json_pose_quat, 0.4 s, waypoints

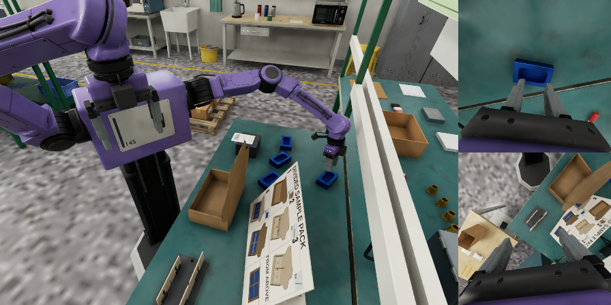R 416 -78 543, 0 0 -100, 0 100 0, 94. L 445 681 92, 12 2 -99, -22 98 0, 40. Base. Camera 862 -133 820, -65 42 -63, 55 84 0
{"right": {"position": [0.416, -0.078, 0.543], "rotation": [0.000, 0.000, 1.000, 0.000], "gripper": 0.094}, "left": {"position": [0.445, 0.681, 0.092], "rotation": [0.061, -0.108, 0.992, 0.006], "gripper": 0.040}, "base": [0.000, 0.000, 0.000]}

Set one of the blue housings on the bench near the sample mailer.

{"left": {"position": [0.452, 0.676, 0.062], "rotation": [0.059, -0.107, 0.992, 0.009]}, "base": [0.000, 0.000, -0.001]}
